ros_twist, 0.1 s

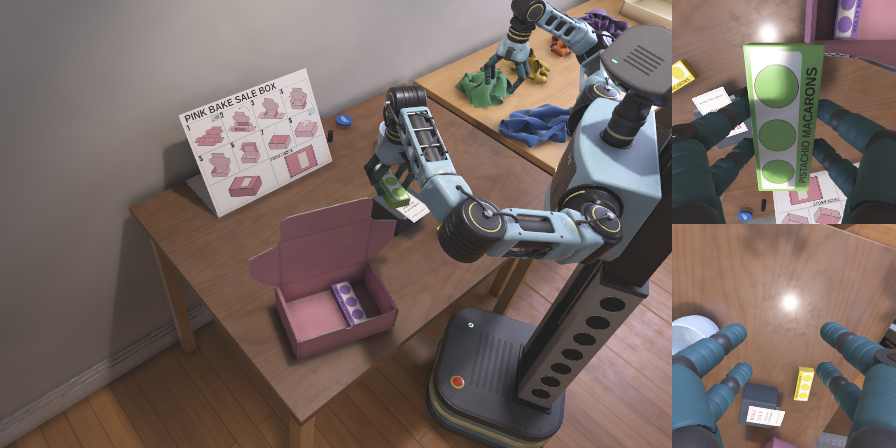R 310 -368 305, 0 0 -100, -98 21 0, 55, tips 18 -36 131, 19 36 131, -19 36 131, -19 -35 131. L 490 163 282, 1 0 -100, 74 68 1, 44, tips 18 30 131, 19 -30 131, -19 -30 131, -19 30 131. Base. Camera 338 1058 1093, 20 -65 -73, -93 -36 7

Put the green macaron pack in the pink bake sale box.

right_twist: {linear: {x: 0.000, y: 0.000, z: 0.000}, angular: {x: 0.00, y: 0.00, z: 0.00}}
right_gripper: {position: 0.056}
right_thumb: {thumb_x: 0.000, thumb_y: 0.000, thumb_z: 0.000}
right_index: {index_x: 0.000, index_y: 0.000, index_z: 0.000}
right_middle: {middle_x: 0.000, middle_y: 0.000, middle_z: 0.000}
right_ring: {ring_x: 0.000, ring_y: 0.000, ring_z: 0.000}
left_twist: {linear: {x: -0.181, y: 0.193, z: -0.022}, angular: {x: 0.00, y: 0.00, z: 0.00}}
left_gripper: {position: 0.029}
left_thumb: {thumb_x: 0.000, thumb_y: 0.000, thumb_z: 0.000}
left_index: {index_x: 0.000, index_y: 0.000, index_z: 0.000}
left_middle: {middle_x: 0.000, middle_y: 0.000, middle_z: 0.000}
left_ring: {ring_x: 0.000, ring_y: 0.000, ring_z: 0.000}
cmd_vel: {linear: {x: 0.000, y: 0.000}, angular: {z: 0.00}}
